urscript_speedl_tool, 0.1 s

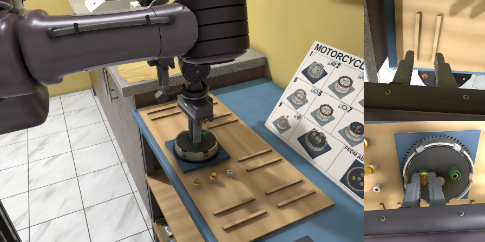R 18 492 669, 0 100 0, -44 0 90, 11. L -79 458 925, 0 100 -1, 40 0 -92, 30. Base. Camera 580, -2 55 83, 100 4 0

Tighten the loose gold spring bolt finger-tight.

speedl(in_tool([0.004, -0.001, 0.002, 0.01, 0.05, 2.31]), a=5) # right
rq_move(255) # right
speedl(in_tool([0.000, 0.000, 0.000, 0.00, 0.00, 0.00]), a=5) # left
rq_move(186) # left
set_base([0.000, 0.000, 0.00])
